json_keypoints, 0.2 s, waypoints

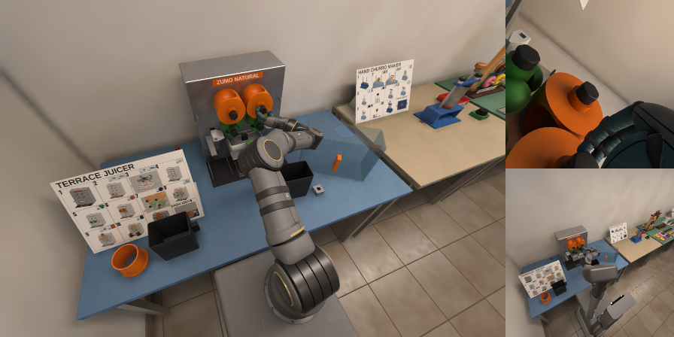R 617 -140 333, 100 6 2, -6 95 32, 25, tips 13 19 104, 18 57 105, 3 57 105. Base. Camera 12 131 786, 60 -23 -77, -36 -93 0
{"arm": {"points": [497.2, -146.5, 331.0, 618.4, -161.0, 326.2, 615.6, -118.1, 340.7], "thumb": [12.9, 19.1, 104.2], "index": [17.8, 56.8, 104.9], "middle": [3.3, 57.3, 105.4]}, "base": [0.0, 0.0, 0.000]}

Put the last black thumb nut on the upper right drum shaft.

{"arm": {"points": [499.3, -146.5, 330.7, 620.2, -157.0, 327.2, 617.9, -122.1, 339.1], "thumb": [13.0, 24.6, 103.2], "index": [18.1, 53.3, 104.9], "middle": [3.1, 54.9, 104.4]}}
